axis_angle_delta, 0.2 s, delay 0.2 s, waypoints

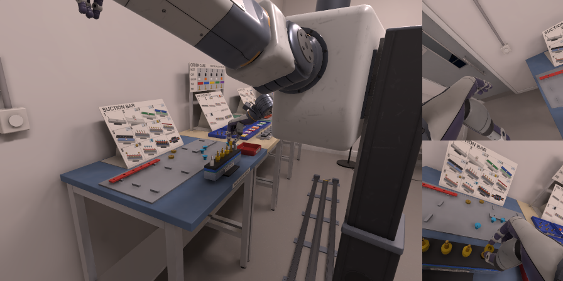R 451 -198 967, 14 23 -96, 99 -11 12, 6, tips 15 31 124, 15 59 126, 7 45 63, -10 43 56, -22 42 51. L 353 353 1378, 0 0 -100, -88 -48 0, 96, tips 15 12 123, 21 -106 124, 4 -106 125, -13 -107 122, -28 -104 102. Base. Camera -115 624 1257, 62 -74 -28, -77 -64 1

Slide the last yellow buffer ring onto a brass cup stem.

right position: 0.2 0.1 -2.2; rotation: 0.09 1.00 0.01 2.9; gripper: 0.0; thumb: 0.1 1.1 -0.2; index: 0.1 -1.0 -0.3; middle: 0.0 0.0 0.0; ring: 0.0 -0.1 0.1; little: 0.0 0.0 0.0
left position: 0.1 0.1 0.1; rotation: -0.33 0.42 -0.85 0.6
base: 0.0 -0.1 0.0
